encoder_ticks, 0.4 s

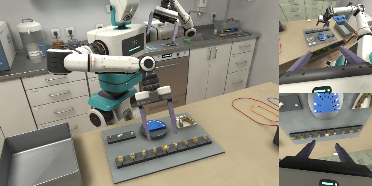R joints 119 61 -120 112 -107 77 -76, 523 -368 104, 40 -25 -88, 75 63 17, 88. L joints 90 44 -29 132 -64 89 49, 280 57 347, 20 -71 -68, -79 -53 31, 128. Torso joints 355. Camera 812 -907 594, -51 72 -46, 83 56 -4
3408,2742,683,3317,834,2922,1179,88,3066,2552,1719,3549,1322,3056,2610,128,355

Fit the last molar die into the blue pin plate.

3401,2801,715,3290,905,2904,1256,28,3067,2552,1719,3549,1322,3056,2611,128,355
